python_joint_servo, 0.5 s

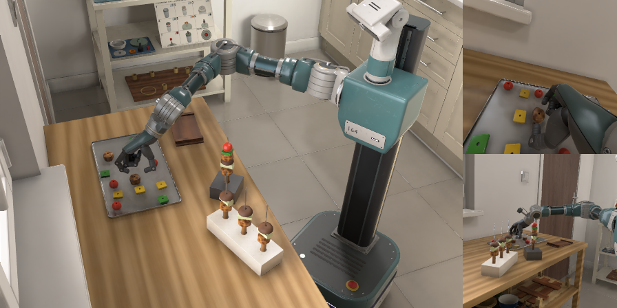R joints 101 76 -106 89 64 -52 77, 610 -466 798, 25 23 -94, 68 -73 0, 27, tips 17 18 107, 16 76 108, 6 44 74, -10 40 66, -21 39 60. Torso joints 494. Base. Camera 1335 469 1820, -61 -48 -63, -63 78 2
arm.servo_j([1.764, 1.321, -1.855, 1.549, 1.111, -0.912, 1.352])
arm.gripper.move(0.027)
arm.move_thumb(0.017, 0.018, 0.107)
arm.move_index(0.016, 0.076, 0.108)
arm.move_middle(0.006, 0.044, 0.074)
arm.move_ring(-0.010, 0.040, 0.066)
arm.move_little(-0.021, 0.039, 0.060)
torso.move(0.494)
base.move(0.000, 0.000, 0.000)

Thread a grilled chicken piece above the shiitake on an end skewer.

arm.servo_j([1.704, 1.304, -1.866, 1.509, 1.093, -0.841, 1.369])
arm.gripper.move(0.025)
arm.move_thumb(0.017, 0.019, 0.107)
arm.move_index(0.016, 0.075, 0.108)
arm.move_ring(-0.010, 0.040, 0.065)
